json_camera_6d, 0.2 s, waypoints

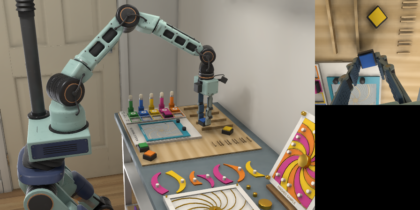R 203 56 1662, 1 93 37, 50 32 -81, 39. Base. Camera 747, 0 -93 -37
{"arm": {"position": [0.203, 0.056, 1.662], "rotation": [0.869, -0.192, 0.457, 0.496, 0.322, -0.807], "gripper": 0.039}, "base": [0.000, 0.000, 0.000]}

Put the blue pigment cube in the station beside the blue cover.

{"arm": {"position": [0.146, 0.041, 1.684], "rotation": [0.897, -0.168, 0.408, 0.442, 0.325, -0.836], "gripper": 0.037}, "base": [0.000, 0.000, 0.000]}
